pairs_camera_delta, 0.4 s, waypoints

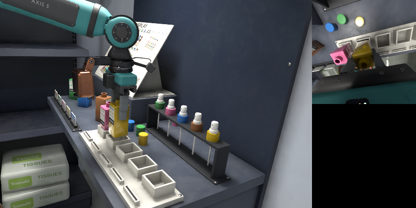R -106 24 714, -9 95 31, 52 31 -80, 44. Camera 1165, 9 -95 -31

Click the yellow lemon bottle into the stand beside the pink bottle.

position x=-1 y=+13 z=+4 grip=-10
